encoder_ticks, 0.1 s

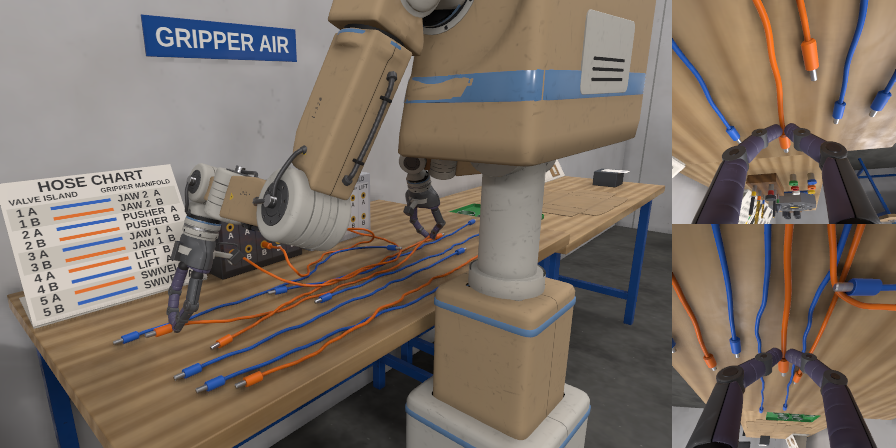R joints 16 15 -42 90 11 -104 19, 355 -266 53, 5 -37 -93, 99 13 0, 3, tips 0 -10 147, 0 9 147. L joints 7 22 -9 91 3 -95 -2, 362 447 58, 4 37 -93, -100 10 0, 1, tips 0 8 148, 0 -10 148. Torso joints 687. Base. Camera -349 735 416, 70 -66 -27, -69 -72 -3
2235,2218,1567,3072,2174,862,2261,3,0,-10,147,0,9,147,2127,2293,1950,3079,2079,970,2026,1,0,8,148,0,-10,148,687,0,0,2048

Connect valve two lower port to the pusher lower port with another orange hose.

2245,2223,1581,3110,2121,868,2169,1,0,-3,144,0,-1,143,2150,2276,1904,3126,2038,940,1988,0,0,-3,143,0,4,143,687,0,0,2048
